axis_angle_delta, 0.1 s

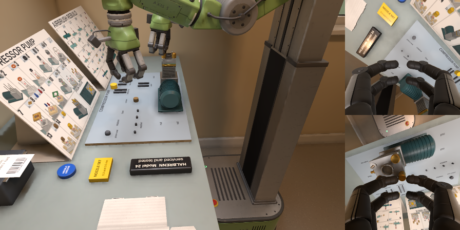R 400 -8 1000, 12 -3 -99, 26 96 0, 14, tips 18 -15 130, 18 15 131, -18 14 130, -18 -14 130. L 491 239 1007, 0 0 -100, 65 -76 0, 15, tips 19 15 131, 18 -16 131, -18 -15 130, -18 15 130. Base. Camera 389 846 1278, -4 -83 -55, -100 5 0

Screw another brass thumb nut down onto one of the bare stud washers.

right position: 0.0 0.8 0.0; rotation: 0.00 0.00 1.00 28.5; gripper: 1.4; thumb: 0.0 0.0 0.0; index: 0.0 0.1 0.0; middle: 0.0 0.0 0.0; ring: 0.0 0.0 0.1
left position: 0.0 0.0 0.0; thumb: 0.0 0.0 0.0; index: 0.0 0.0 0.0; middle: 0.0 0.1 0.0; ring: 0.0 0.0 0.0
base: 0.0 0.0 0.0
